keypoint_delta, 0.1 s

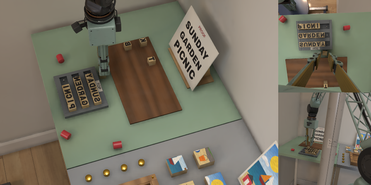R -104 1213 980, 0 100 0, -15 0 99, 34. Camera 1274, 1 81 58, 100 -1 0

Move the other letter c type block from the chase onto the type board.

R499520500501500500501500500
